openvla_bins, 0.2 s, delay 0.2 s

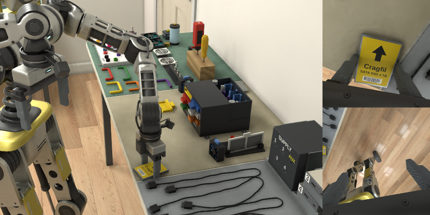R -256 9 1008, -1 86 51, -51 43 -74, 110. L -35 197 1482, -1 86 51, 51 44 -74, 68. Base. Camera 931, 1 -86 -50

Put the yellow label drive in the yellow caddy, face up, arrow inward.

128 128 128 128 128 128 255 128 117 123 128 127 127 128 128 128 128
